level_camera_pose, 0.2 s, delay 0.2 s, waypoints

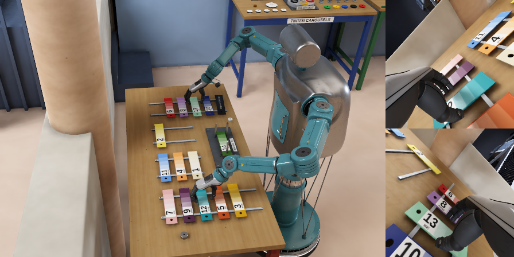R 47 1290 1917, 0 100 0, -99 0 -15, 51, tips 15 13 125, 21 80 125, 4 80 126. L 79 1291 1201, 0 100 -1, 99 0 14, 51, tips 15 -14 125, 21 -80 125, 4 -80 125. Base. Camera 1333, 2 61 79, 100 -2 0
R512822729500600500401500485051t500500500i500500500m500500500 L520823550500600499599500514051t500500500i500500500m500500500 B500500500

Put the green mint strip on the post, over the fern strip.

R512823730500600501401500486052t499499500i500501500 L520823550500600500599500516050t500499499i500499500
